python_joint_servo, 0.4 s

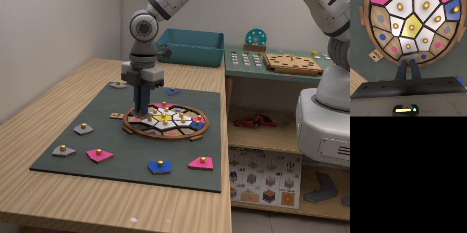R joints -22 41 96 0 43 133, 590 210 68, 0 0 -100, -93 36 0, 11. Torso joints 511. Camera 269 1085 447, 23 -89 -39, -96 -28 7
arm.servo_j([-0.378, 0.718, 1.677, -0.003, 0.752, 2.314])
arm.gripper.move(0.011)
torso.move(0.511)

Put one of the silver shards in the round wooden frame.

arm.servo_j([-0.384, 0.758, 1.672, -0.006, 0.709, 2.393])
arm.gripper.move(0.000)
